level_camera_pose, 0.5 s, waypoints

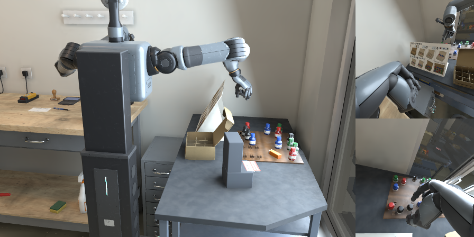R 360 479 1747, -6 96 29, 83 21 -52, 22, tips 17 19 124, 26 71 125, 6 44 75, -13 40 66. L -188 327 1802, 14 95 -29, -74 -9 -67, 0, tips 24 -44 80, 23 -47 124, 6 -44 75, -13 -40 67. Base. Camera 723, 0 33 94, 100 0 0
R590620687494596529583521448022t500500500i500500500m500500500r500500500 L453582701514595471426491433000t500500500i500500500m500500500r500500500 B500500500

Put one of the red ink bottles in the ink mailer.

R604656701490593536593522470022t500501500i500501500
